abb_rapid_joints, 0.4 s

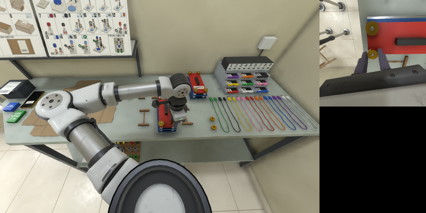R joints -57 95 83 137 82 91 -4, 558 -67 89, 0 0 -100, 97 24 -1, 27. Torso joints 588. Base. Head 0 50. Camera 247 0 575, 64 0 -77, 0 -100 0
MoveAbsJ [-57.4,94.7,83.5,137.2,81.7,90.8,-4.1], vmax, fine, tool0;
g_MoveTo 26.9;
Set_torso [587.9];
Set_base [0.0,0.0,0.0];
Set_head [0.1,50.0];

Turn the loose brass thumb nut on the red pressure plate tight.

MoveAbsJ [-57.1,92.2,82.5,137.2,82.7,93.3,44.8], vmax, fine, tool0;
g_MoveTo 17.1;
Set_head [0.3,50.0];
